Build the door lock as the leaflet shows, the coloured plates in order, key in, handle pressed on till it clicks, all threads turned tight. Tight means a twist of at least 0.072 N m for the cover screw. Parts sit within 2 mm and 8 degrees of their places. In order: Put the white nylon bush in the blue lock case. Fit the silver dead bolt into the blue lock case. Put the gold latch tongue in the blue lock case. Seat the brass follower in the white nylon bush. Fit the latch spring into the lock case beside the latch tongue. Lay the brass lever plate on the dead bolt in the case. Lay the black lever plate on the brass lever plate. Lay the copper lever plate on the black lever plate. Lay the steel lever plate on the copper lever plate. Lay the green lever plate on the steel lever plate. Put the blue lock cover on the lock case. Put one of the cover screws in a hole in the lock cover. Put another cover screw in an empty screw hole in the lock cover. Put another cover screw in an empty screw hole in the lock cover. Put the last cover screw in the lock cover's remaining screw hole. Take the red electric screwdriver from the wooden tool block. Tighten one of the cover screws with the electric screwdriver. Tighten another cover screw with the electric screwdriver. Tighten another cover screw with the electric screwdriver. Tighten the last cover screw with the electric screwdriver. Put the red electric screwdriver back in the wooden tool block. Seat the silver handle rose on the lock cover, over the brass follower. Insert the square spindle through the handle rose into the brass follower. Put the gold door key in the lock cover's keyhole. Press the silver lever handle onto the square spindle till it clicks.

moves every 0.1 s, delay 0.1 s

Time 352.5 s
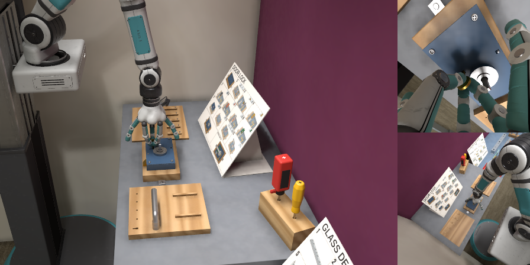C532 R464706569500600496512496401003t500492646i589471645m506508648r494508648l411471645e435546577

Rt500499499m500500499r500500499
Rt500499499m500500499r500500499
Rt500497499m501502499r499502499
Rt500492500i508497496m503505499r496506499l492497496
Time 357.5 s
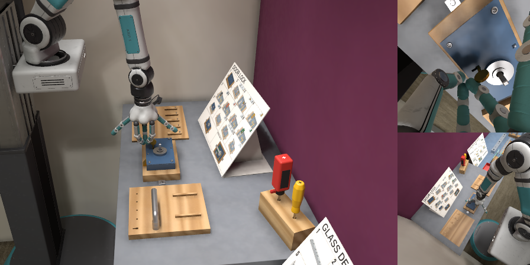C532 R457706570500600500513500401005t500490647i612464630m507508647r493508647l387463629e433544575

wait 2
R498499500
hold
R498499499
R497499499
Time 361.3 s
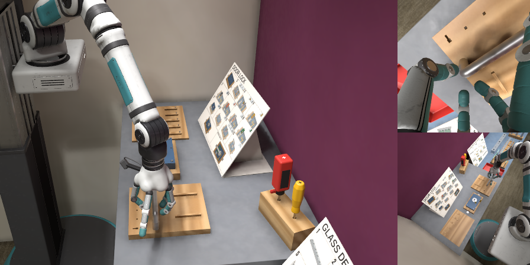C532 R475704476500600500599500513035t500475646i612464630m515520646r485520646l387464629e427569529

hold
R499499502
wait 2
R499498501
hold
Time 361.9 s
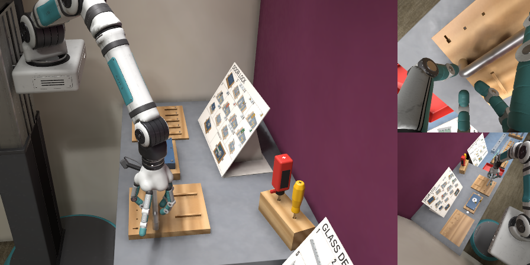C532 R475704476500600500599500513035t500475646i612464630m515520646r485520646l387464629e427569530

hold
R499510500
R499520500500499500500
R499524500
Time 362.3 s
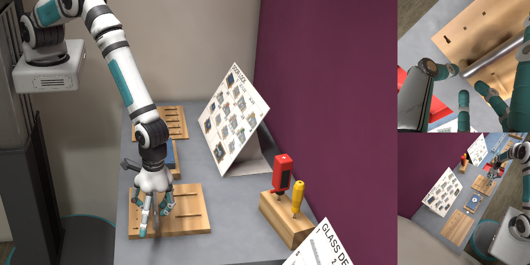C532 R475707476500600500599500513035t500475646i612464630m515520646r485520646l387464629e428570529

R499521500
R499517501
R499511501
R499505501
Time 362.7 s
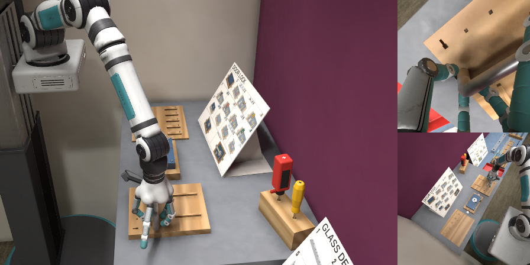C532 R475716476499600500599501514035t500475646i612464630m515520646r485520646l387464629e430576527

hold
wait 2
Rt500503500i501499499m498498500r502497500
Rt500505500m497496500r502496500
Rr503496500
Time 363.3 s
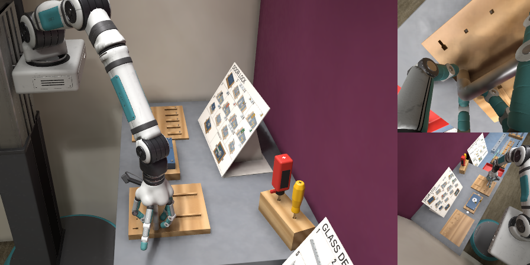C532 R475717476500600500599500514034t500475646i612464630m515520646r486520646l387464629e430578527

Rt500505500m497496500r503496500
Rt500505500m497496500r503496500
Rt500505500m497496500r503496500
Rt500505500m497496500r503496500
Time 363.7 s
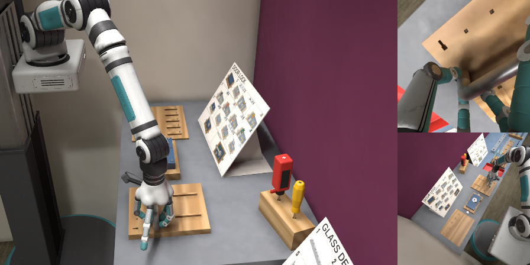C532 R475717476500600500599500514022t500482647i613463629m511516647r489515647l387464629e430578527

Rt500499500m497496500r500499500
Rt500506497m497496497r503496497l501500501
Rt500516490i497501502m492489491r509488491l505501504
Rt500526483i494502505m487483486r514482486l506502505
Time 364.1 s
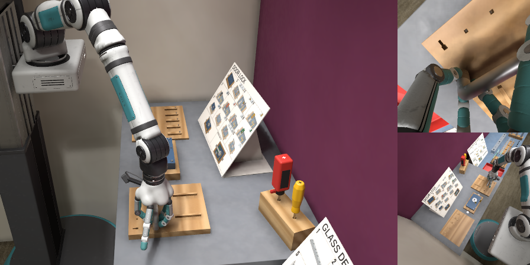C532 R475717476500600500599500514018t500483647i613463629m510513647r490514647l387464629e430577527

Rt500527481i494502505m486481485r514480485l506502505
Rt500526482i494502505l506502505
Ri494502505l506502505
Ri494502505l506502504
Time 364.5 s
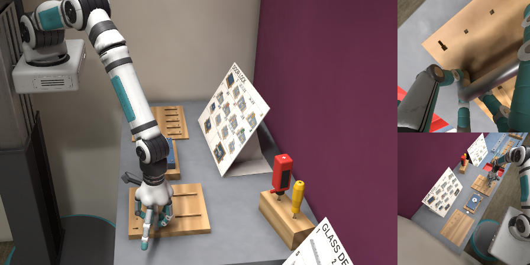C532 R475717476500600500599500514015t500485646i606465635m509512646r491513646l394466635e430578527

Ri494502504l506502504
R499496500i494502504l506502504
R499493500i495502503l507502504
R499487500i495502503l507502504
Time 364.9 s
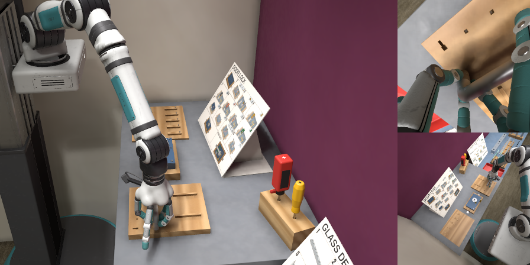C532 R475717476500600500599500514015t500485646i599468640m509512646r491513646l401468640e430577527

R499481500i495502503l507502504
R499474501
R499468501
R499463509501500500500
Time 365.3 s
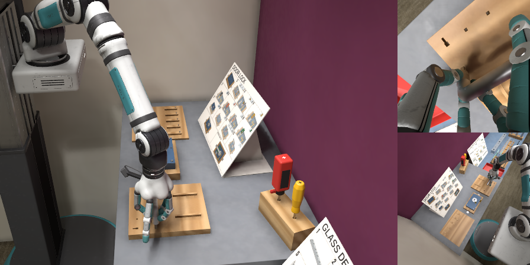C532 R475710476500600500599500514015t500485646i594470643m509512646r491513646l409470644e428572528

R498461521
R497468534502500500500
R496481546
R495493552502500500500
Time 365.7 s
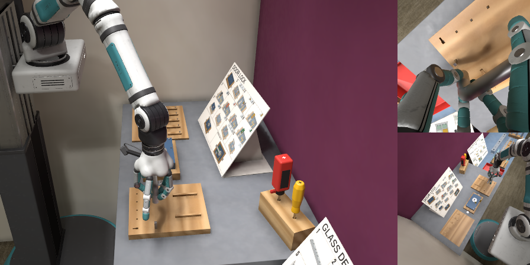C532 R475695484500600501599500514014t500485646i593470644m509512646r491513646l410471645e425560535

R496497553502500499500
R495499553503500499500
R495499554
R495499554502500500500
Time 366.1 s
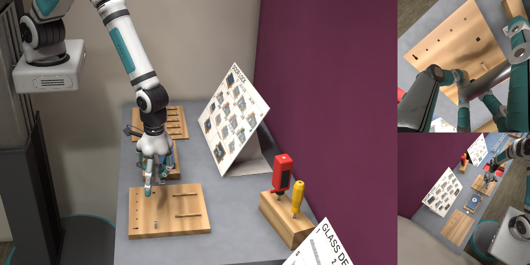C532 R474694506501600503599498514014t500485646i593470644m509512646r491513646l410471645e425551545

R496498553502500500500
R496498553503500500500
R495499553
R495499553502500500500
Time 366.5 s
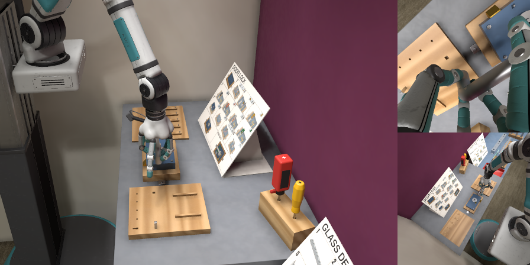C532 R473693529501600506599498513014t500485646i593470644m509512646r491513646l410471645e426545555

R496499552502500500500
R496500549503500500500
R496501544
R496504535
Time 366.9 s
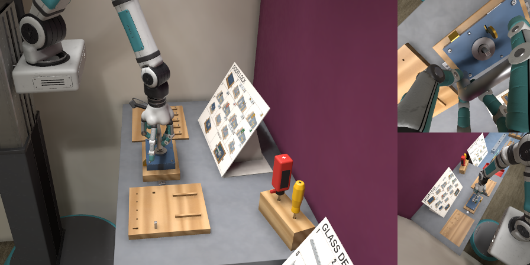C532 R472694551501600508599498513014t500485646i593470644m509512646r491513646l410471645e426542566

R497509524
R498509513
R499504505501500499500i499500500r512479484l501500500
hold
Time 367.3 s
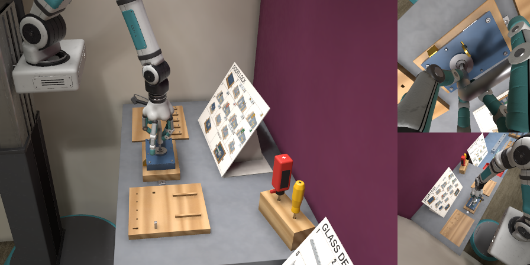C532 R472697563501600508599498513014t500485646i593470644m509512646r491513646l410471645e429542570

Ri498501500
R499499499501500500500i497501501m487482485r513480485
hold
hold
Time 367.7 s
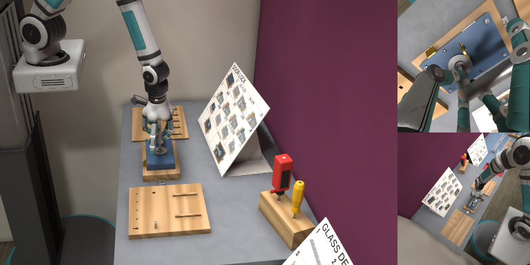C532 R471697563502600509599497513014t500485646i590471644m509512646r491512646l411471645e429543570

hold
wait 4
R499499499502499500500
R499498500503499500500
R499499500
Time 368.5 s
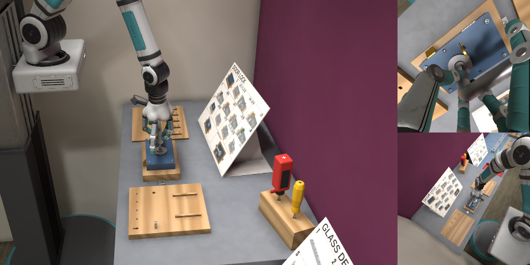C532 R471697563502599510599497514014t500485646i589471645m509512646r491513646l411471645e429543570

R499500500
hold
hold
hold
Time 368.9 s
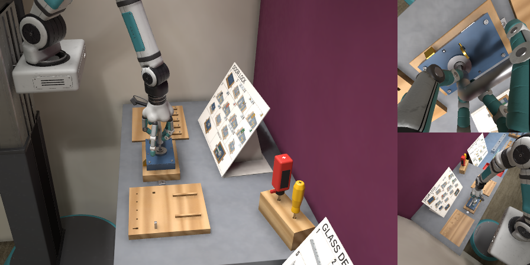C532 R471697563502599512599497514014t500485646i589471645m509512646r491513646l411471645e429543569

R499498500499501502500
R499497500498501504500
R499498500498501503500
R499500500
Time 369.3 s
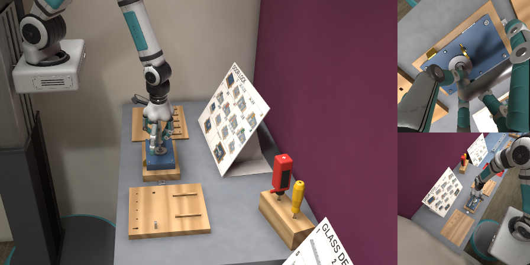C532 R471697563498599510599501513014t500485646i589471645m509512646r491513646l411471645e430543570

R499500499
hold
hold
hold
R499499500501499499500
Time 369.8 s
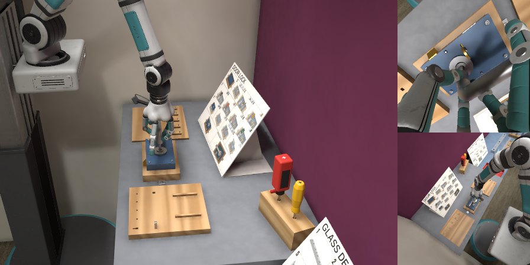C532 R471697563498600510599501512014t500485646i589471645m509512646r491513646l411471645e430543570

R499501500502499499500
R499502499502499499500
R499504499
R499505500
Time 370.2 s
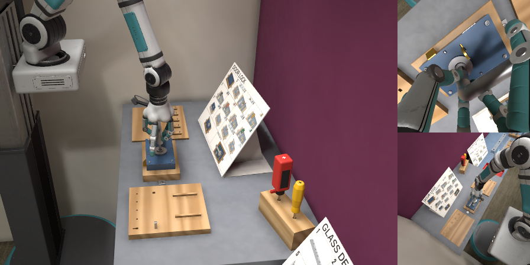C532 R471698563499599511599500514014t500485646i589471645m509512646r491513646l411471645e430544569

R498505501
R499505500
R499505500
R499504500
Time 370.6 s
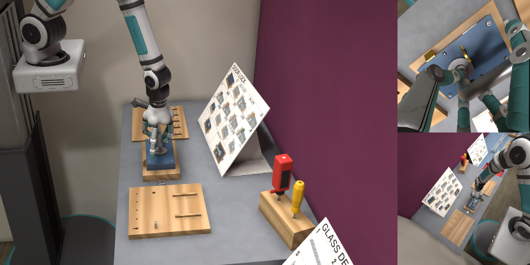C532 R471701563499599512599499514014t500485646i589471645m509512646r491513646l411471645e432545569

R499504500
R499505500
R499505500
R499504500
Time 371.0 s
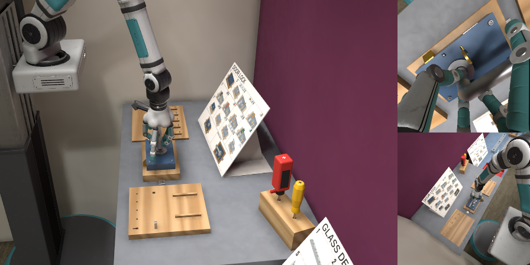C532 R471703563499599512599499514014t500485646i589471645m509512646r491513646l411471645e434547568

R499504500
hold
R499499500
hold
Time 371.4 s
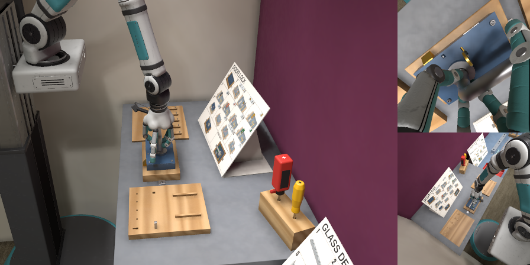C532 R471705563499599511599499514014t500485646i589471645m509512646r491513646l411471645e435548568

hold
Rt499525482m488481486r512479485
hold
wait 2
R499500500500501500500
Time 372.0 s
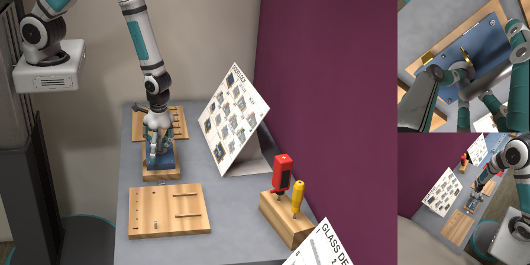C532 R471705563499599511599499514014t500485646i589471645m509512646r491513646l411471645e435548568

hold
R499502500501501500500
R499504499
R499505499
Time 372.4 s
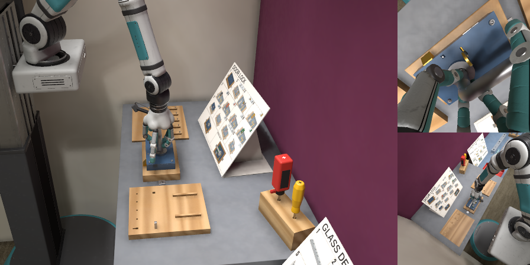C532 R471705563499599512599499512014t500485646i589471645m509512646r491513646l411471645e435548568

R499506500500500500500
hold
hold
hold
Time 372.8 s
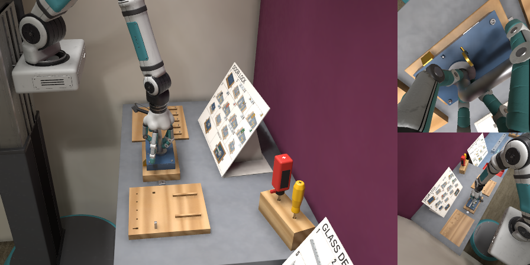C532 R471705563499599512599499512014t500485646i589471645m509512646r491513646l411471645e435549567

R499502500
R499500500
R499498500
R499496500
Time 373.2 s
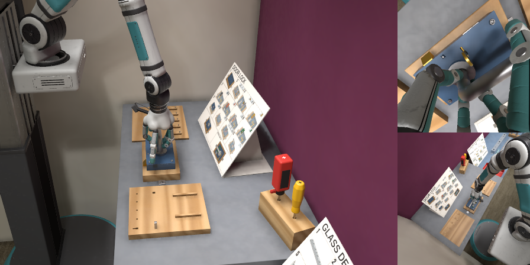C532 R471705563499599512599499512014t500485646i589471645m509512646r491513646l411471645e435548568

hold
hold
R499499500t499525483m487482485
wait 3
Rt499522486m489484488r510482488
Rt500509495m495493496r504492496
R499498500t500499500m500501500r500500501
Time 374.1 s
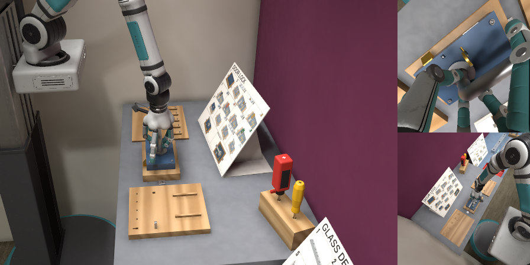C532 R471705563499599512599499512015t500485646i589471645m509512646r491513646l411471645e435548568

Rr500501500
Rt500500499m500500499r500501499
Rt500500499m500500499r500500499
Rt500499499m501501499r499501499
Rt500494500i506498497m504505500r496505500l494498497
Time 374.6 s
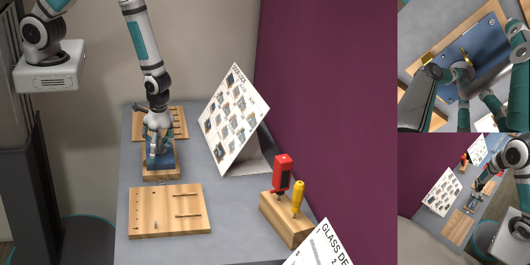C532 R471705563499599512599499512019t500482646i589471645m510514646r490515647l411471645e435548568

Rt500492500i513496493m505507500r495507499l486496492
Rt500494501i513496492r496505501l484495490
Ri513496491m502503501l485495490
Ri511496492l490497492
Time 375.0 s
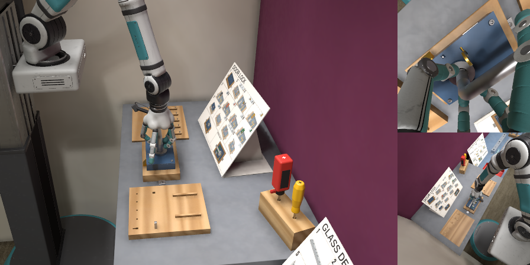C532 R471704563499599512599499512034t500475646i601467638m514520646r485521646l397467637e435548568

Ri510497493l493498494
Ri506498495l497499497
hold
Ri502499498
R499498500l496499496
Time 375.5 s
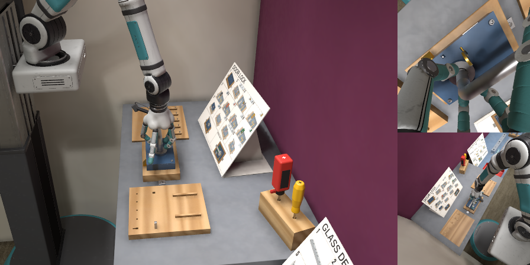C532 R471704563499599512599499512035t500474647i611464631m515521647r485521647l391464632e435548568

R499486500
R499471500i501500499
R498457500
R499450499
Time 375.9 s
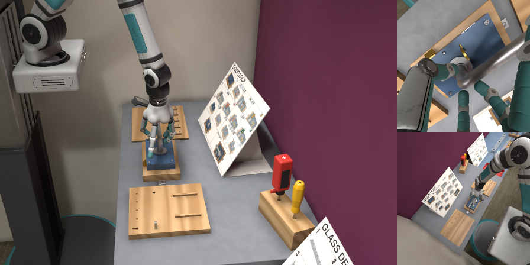C532 R471697563499599512599499512035t500474647i613463629m515521647r485521647l390464632e431544569

R499451499
R499457500
R500466500
R500474500
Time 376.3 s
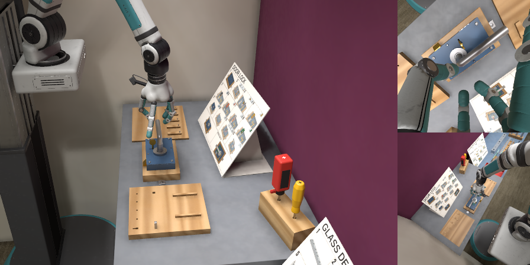C532 R471677563500599512599499512035t500474647i611464631m515521647r485521647l390465632e416533574

R499485500
hold
hold
hold
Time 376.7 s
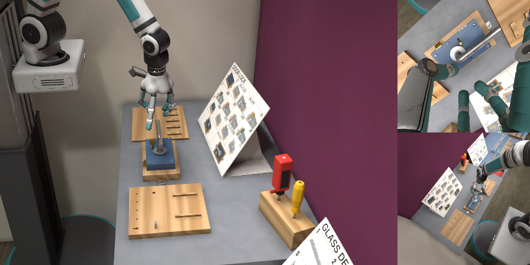C532 R471672563499599512599499512035t500474647i611464631m515521647r485521647l390465632e411530576

hold
hold
hold
hold
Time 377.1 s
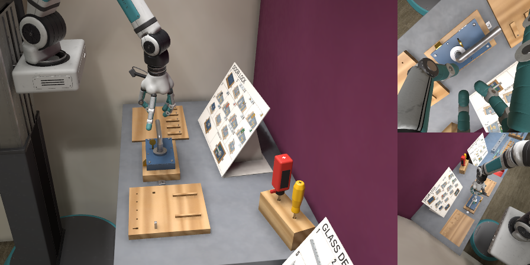C532 R471672563499599512599499512035t500474647i611464631m515521647r485521647l390465632e411530576

hold
hold
hold
hold
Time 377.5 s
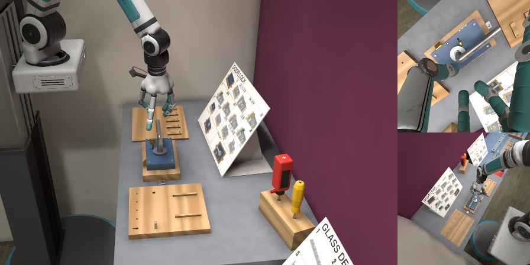C532 R471672563499599512599499512035t500474647i611464631m515521647r485521647l390465632e411530576

done
